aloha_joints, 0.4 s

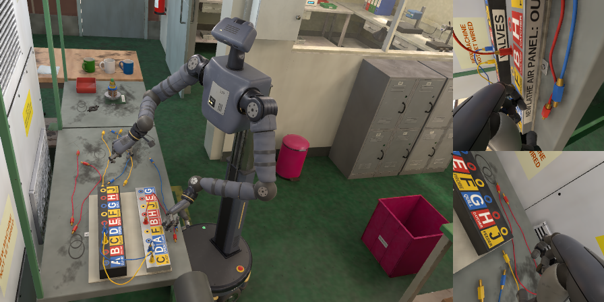R joints 31 37 -56 114 9 -87 50, 499 -185 155, 1 -25 -97, 100 4 0, 35, tips 15 12 111, 15 81 112, 6 44 74, -10 40 66, -22 39 60. L joints 10 34 -60 102 -31 -75 26, 440 237 37, 26 72 -64, -90 43 11, 23, tips 16 -21 106, 16 -73 108, 6 -43 74, -10 -40 66, -21 -39 60. Torso joints 901. Base. Camera 1097 1164 1237, -57 -61 -55, -79 60 14
[0.178, 0.596, -1.055, 1.781, -0.536, -1.309, 0.458, 0.24, 0.016, -0.021, 0.106, 0.016, -0.073, 0.108, 0.006, -0.043, 0.074, -0.010, -0.040, 0.066, -0.021, -0.039, 0.060, 0.540, 0.654, -0.976, 1.984, 0.152, -1.511, 0.868, 0.37, 0.015, 0.012, 0.111, 0.015, 0.081, 0.112, 0.006, 0.044, 0.074, -0.010, 0.040, 0.066, -0.022, 0.039, 0.060, 0.901, 0.000, 0.000, 0.000]

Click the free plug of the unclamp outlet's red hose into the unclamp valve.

[0.193, 0.577, -1.081, 1.700, -0.550, -1.262, 0.501, 0.16, 0.017, -0.026, 0.106, 0.017, -0.068, 0.108, 0.006, -0.044, 0.074, -0.010, -0.040, 0.066, -0.022, -0.039, 0.059, 0.542, 0.653, -0.975, 1.981, 0.155, -1.511, 0.866, 0.37, 0.015, 0.012, 0.111, 0.015, 0.081, 0.112, 0.006, 0.044, 0.074, -0.010, 0.040, 0.066, -0.022, 0.039, 0.060, 0.900, 0.000, 0.000, 0.000]
